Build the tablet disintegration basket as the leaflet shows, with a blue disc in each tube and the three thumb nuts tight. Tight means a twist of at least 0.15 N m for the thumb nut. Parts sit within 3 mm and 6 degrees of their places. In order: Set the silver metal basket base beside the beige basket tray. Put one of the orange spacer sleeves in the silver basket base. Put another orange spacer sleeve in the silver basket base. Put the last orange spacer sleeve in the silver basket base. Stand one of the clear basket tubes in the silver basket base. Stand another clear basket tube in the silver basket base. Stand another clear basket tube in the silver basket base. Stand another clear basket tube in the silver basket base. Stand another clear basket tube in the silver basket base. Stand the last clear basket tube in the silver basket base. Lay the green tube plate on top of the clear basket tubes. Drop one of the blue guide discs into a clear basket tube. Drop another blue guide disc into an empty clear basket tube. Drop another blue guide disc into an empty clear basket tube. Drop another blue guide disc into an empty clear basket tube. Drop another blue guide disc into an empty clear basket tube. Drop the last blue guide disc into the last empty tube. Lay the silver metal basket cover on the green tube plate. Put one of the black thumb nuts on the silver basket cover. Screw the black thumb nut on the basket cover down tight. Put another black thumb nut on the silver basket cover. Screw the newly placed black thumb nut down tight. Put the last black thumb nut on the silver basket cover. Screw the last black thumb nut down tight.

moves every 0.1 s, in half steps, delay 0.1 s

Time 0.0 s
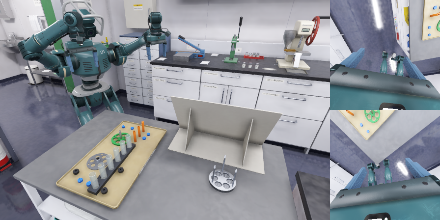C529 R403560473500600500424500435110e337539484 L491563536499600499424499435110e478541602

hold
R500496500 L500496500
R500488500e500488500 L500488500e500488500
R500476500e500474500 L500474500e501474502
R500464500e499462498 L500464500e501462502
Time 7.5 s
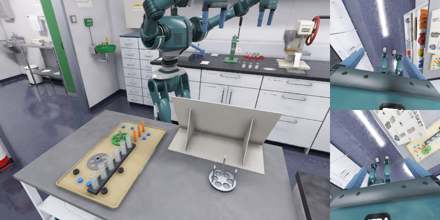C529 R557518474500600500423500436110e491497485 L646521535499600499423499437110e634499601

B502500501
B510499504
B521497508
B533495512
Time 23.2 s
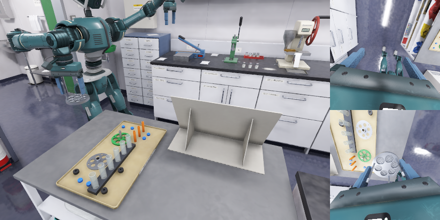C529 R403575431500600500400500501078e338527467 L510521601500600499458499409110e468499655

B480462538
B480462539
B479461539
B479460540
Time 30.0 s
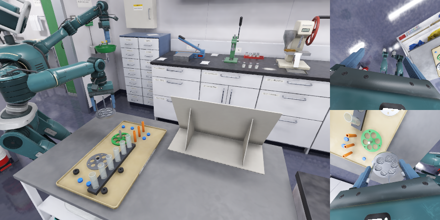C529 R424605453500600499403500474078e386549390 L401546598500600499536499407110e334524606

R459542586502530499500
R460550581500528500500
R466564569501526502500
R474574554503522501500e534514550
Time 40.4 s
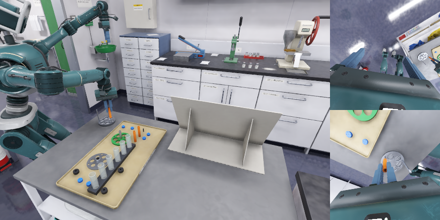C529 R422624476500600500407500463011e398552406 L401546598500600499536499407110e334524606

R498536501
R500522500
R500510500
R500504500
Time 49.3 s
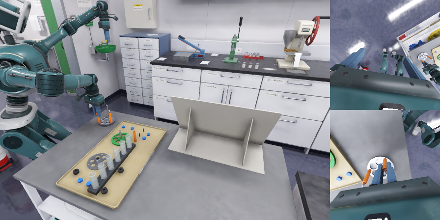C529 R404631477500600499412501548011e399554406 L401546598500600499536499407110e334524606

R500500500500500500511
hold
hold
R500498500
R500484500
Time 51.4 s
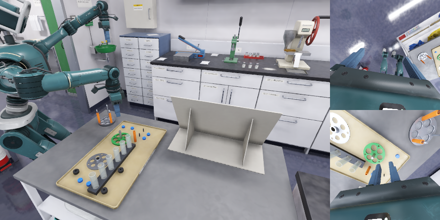C529 R442613449500600500463500593022e390551395 L401546598500600499536499407110e334524606

R569506447499536498500
R569514447500534500500
R566520448500528500500
R544530467499518498500
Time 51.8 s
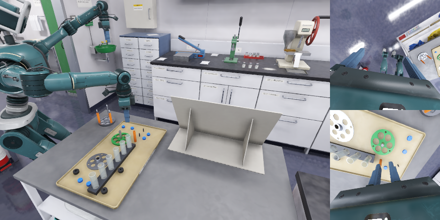C529 R459615436500600501492499600022e394551400 L401546598500600499536499407110e334524606

R517534489499510498500
R502522499
hold
hold
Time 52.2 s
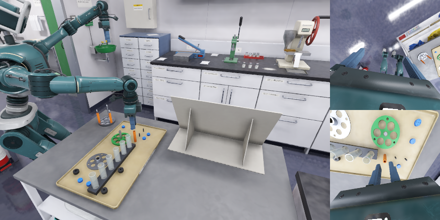C529 R463621433500600500498500600022e395553401 L401546598500600499536499407110e334524606

hold
hold
R500512500
R500526500498500501500
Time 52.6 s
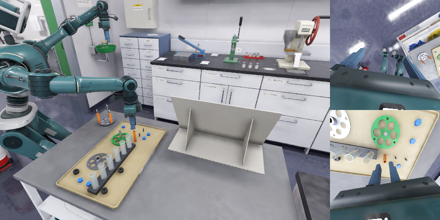C529 R463621434500600500498500600022e395553401 L401546598500600499536499407110e334524606

R500532500
R500532500
R500530500
R500528500
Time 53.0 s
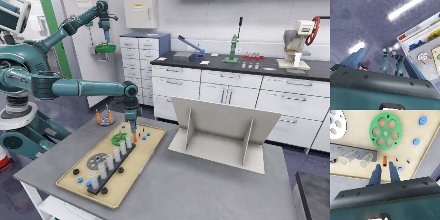C529 R463628433500600499498501600022e396556402 L401546598500600499536499407110e334524606

R500524500
R500522500
R500514500
hold
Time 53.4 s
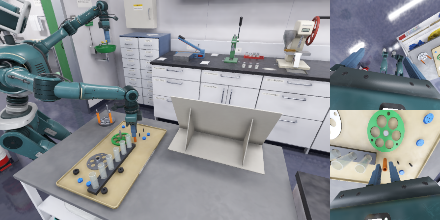C529 R463633434500600500498500600022e397558403 L401546598500600499536499407110e334524606

hold
hold
hold
R500500500500500500486
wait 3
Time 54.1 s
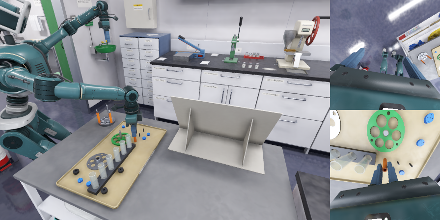C529 R463633434500600500498500600011e397557403 L401546598500600499536499407110e334524606

hold
R500500500500500500497
R500490500500500500497
R500476500500500500497
R499452503500502500497
R496426505500504500497
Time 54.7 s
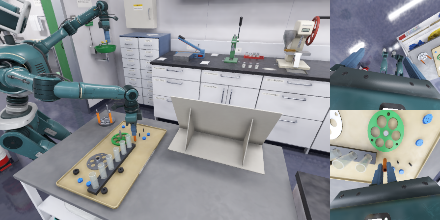C529 R463630434500600500498500600011e397557403 L401546598500600499536499407110e334524606

R485416519500508500504
R465422542500514500500e486464487
R450438561500522500500
R442452572501528502500
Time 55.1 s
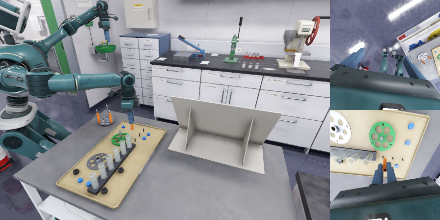C529 R459614438500600500505500600011e394551400 L401546598500600499536499407110e334524606

R439464578501530502500
R435472580501532502500
R434478581501534502500
R434480583501536502500e510480520
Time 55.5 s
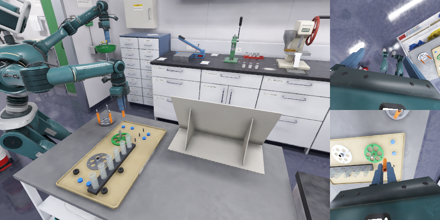C529 R444605456500600500529500596011e394546400 L401546598500600499536499407110e334524606

R434484583500536500500e514478527
R433488584500534500500e516480532
R432492582501534502500
R434496581501532502500
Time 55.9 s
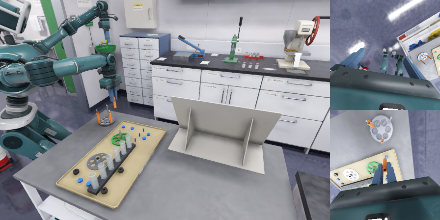C529 R430602474501600499553500585011e397542407 L401546598500600499536499407110e334525606

R435500580500528500500
R439508578500524500500
R452518560501518502500
R475528531501510502500
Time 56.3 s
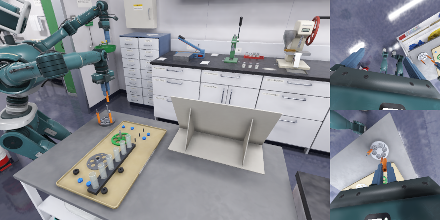C529 R416603490501600499568500573011e402540418 L400546598500600499536499407110e334525606

R493526508
R498514501502502499500
hold
hold
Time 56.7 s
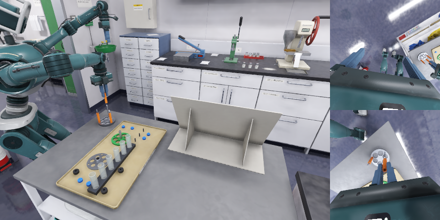C529 R414607493500600500571500571011e403541419 L401546598500600499536499407110e334525606

hold
hold
R502508499
R501518497e501500502
R501522497498500501500
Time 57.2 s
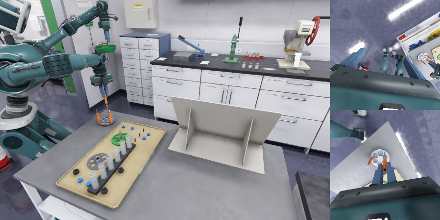C529 R414608492500600500571500571011e403541419 L400546598500600499536499407110e334525606

R500522500
R500536500
R500548500
R500556500
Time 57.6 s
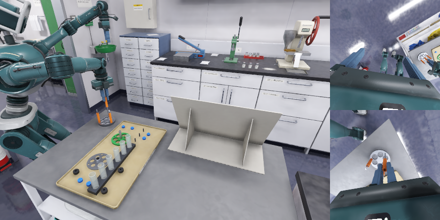C529 R414615492500600499571501571011e404543420 L400546598500600499536499407110e334524606

R500558500
R500556500
R500550500
R500536500
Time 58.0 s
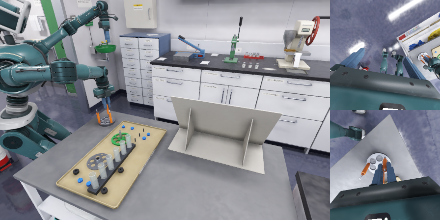C529 R414628492500600499571501571011e405550422 L401546598500600499536499407110e334524606

R500522500
R500510500
hold
hold
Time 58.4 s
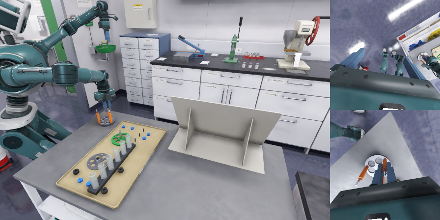C529 R414631492500600499571501571011e406551422 L401546598500600499536499407110e334524606

R500500500500500500514
R500500500500500500511
hold
hold
R500490500
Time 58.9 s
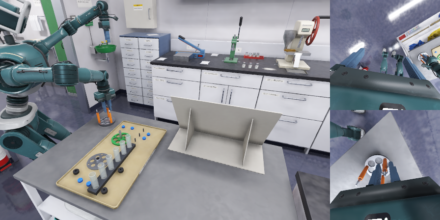C529 R414631492500600499571501571022e406551422 L401546598500600499536499407110e334524606

R500474500
R501450497e494470492
R505426493
R518424473
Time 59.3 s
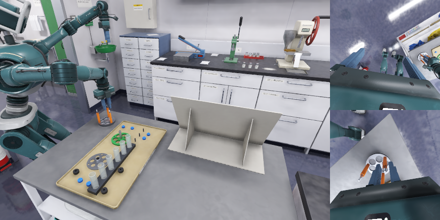C529 R414625492500600499571501571022e405548421 L401546598500600499536499407110e334524606

R536446439
R550472414
R555486405500498500500
R556490407
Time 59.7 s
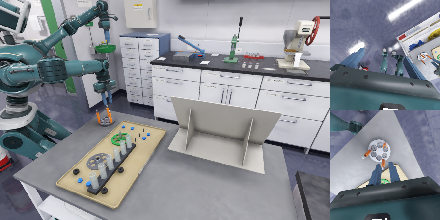C529 R423613478500600499571500571022e398545406 L401546598500600499536499407110e334524606

R556492407500498500500
R557494406e468506456
R557498406500498500500e472506463
R557498406e475508468
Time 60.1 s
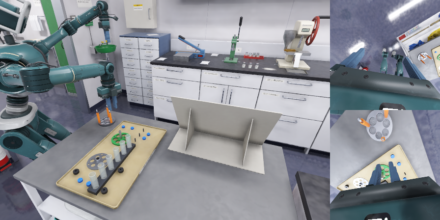C529 R435611458500600500569500572022e391547396 L401546598500600499536499407110e334524606

R555500405
R555502405499498498500
R556504407
R556508408
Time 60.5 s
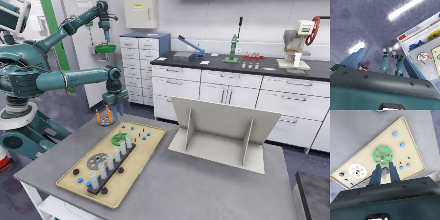C529 R447612438500600500568500573022e387550392 L401546598500600499536499407110e334524606

R554512412
R541518430
R523526461499498498500
R510526488
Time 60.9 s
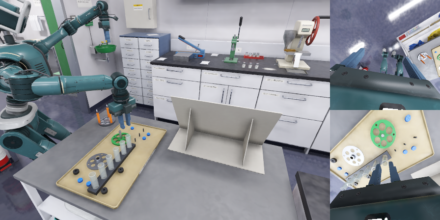C529 R457615421500600501568500573022e388552392 L401546598500600499536499407110e334524606

R502514499
hold
hold
hold
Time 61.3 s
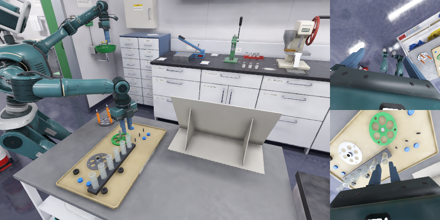C529 R457617421500600500568500574022e388552392 L401546598500600499536499407110e334524606

R501512502499500503510
R501524502
R500530500
R499530498e505500504
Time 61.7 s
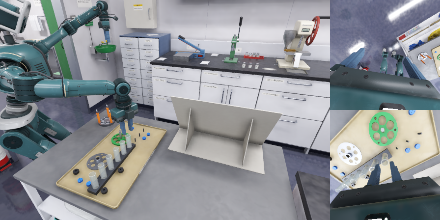C529 R457620421499600500568501574032e389553393 L401546598500600499536499407110e334524606

R500530500
R503526501
R500524500
R500520500
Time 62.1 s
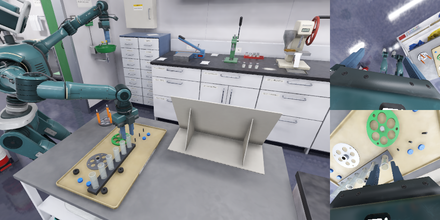C529 R458627421499600500568501574032e390554394 L401546598500600499536499407110e334524606

R500512500
hold
hold
hold
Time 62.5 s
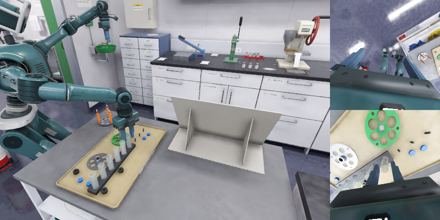C529 R458629421499600500568501574032e390554394 L401546598500600499536499407110e334524606

hold
R500500500500500500487
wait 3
R500498500
R500484500500500500494
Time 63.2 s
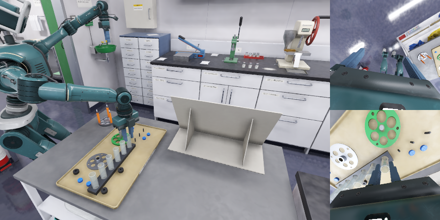C529 R458629421499600500568501574023e390554394 L401546598500600499536499407110e334524606

R499466503
R494444510
R487428522
R474432545500498500500
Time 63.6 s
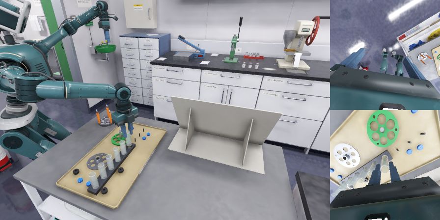C529 R457622422500600500568500574023e389553393 L401546598500600499536499407110e334524606

R460444567500496500500
R453458580500494500500
R452464585501494502500
R450470586501494502500e509480513
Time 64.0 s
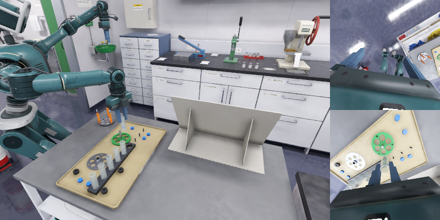C529 R449609434500600499566500575023e387549392 L401546598500600499536499407110e334524606

R450474586501494502500
R448478587500494500500
R449480589500494500500
R449482589501494502500
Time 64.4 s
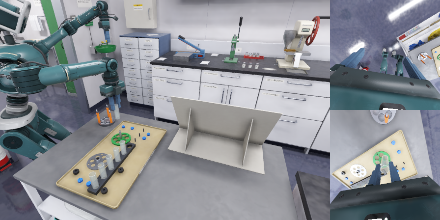C529 R437603455500600499562501578023e391545397 L401546598500600499536499407110e334524606

R449484589501494502500
R448488587500494500500e525476545
R448492587e525474550
R450496586501496502500
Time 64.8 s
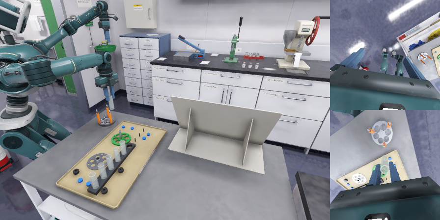C529 R427600472500600499559501581023e395542404 L401546598500600499536499407110e334524606

R454502577501496502500
R470512551
R486520525502498499500
R496518506
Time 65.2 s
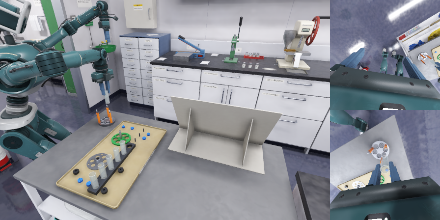C529 R418601488500600499557501582023e401539415 L400546598500600499536499407110e334524606

hold
hold
hold
hold
R500516500
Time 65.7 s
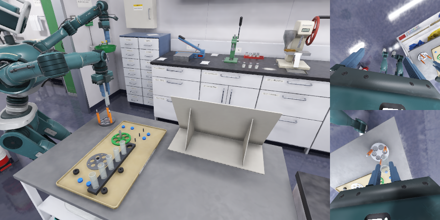C529 R417603488500600500557500582023e401540415 L401546598500600499536499407110e334524606

R500536500
R500554500
R500564500
R499568498
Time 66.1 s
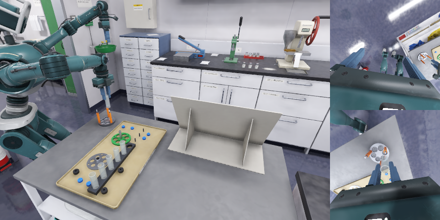C529 R417612488500600499557500582023e402544416 L401546598500600499536499407110e334525606

R499566498e507520510
R500558500
R500546500
R500534500
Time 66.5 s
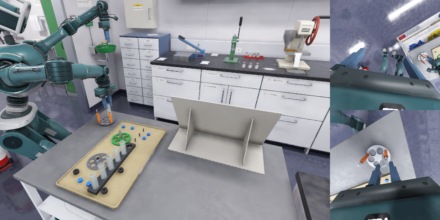C529 R417625488500600499557501582023e404548417 L401546598500600499536499407110e334524606

R500522500
R500510500
hold
R500500500
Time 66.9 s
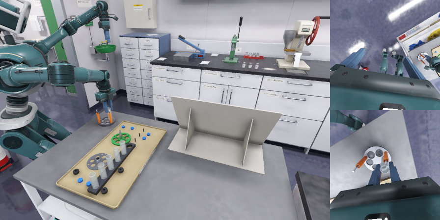C529 R417629488500600500557500582023e404550418 L401546598500600499536499407110e334524606

hold
R500500500500500500515
R500500500500500500508
hold
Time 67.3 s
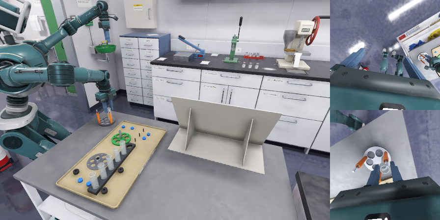C529 R417629488500600500557500582032e404550418 L401546598500600499536499407110e334524606

hold
R500498500
R502482499
R503464496
R506442486
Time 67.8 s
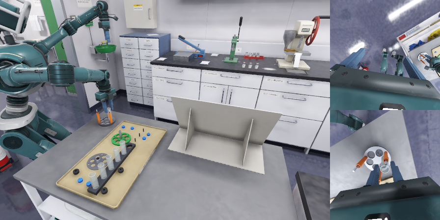C529 R418626488500600500557500582031e403548417 L401546598500600499536499407110e334524606

R514432470
R526444442
R538466416
R544482401e459502433
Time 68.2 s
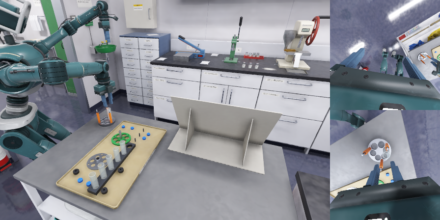C529 R422614479500600500557500582031e398546406 L400546598500600499536499407110e334525606

R543490399
R544492401
R546494400
R546496400
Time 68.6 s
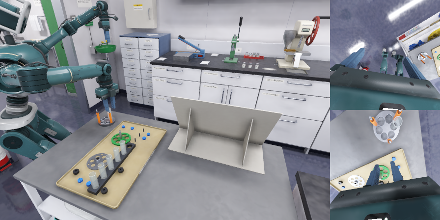C529 R431612457500600500556500583031e389548394 L400546598500600499536499407110e334525606

R545498399
R543500399
R543500399e478504480
R546502400500502500500
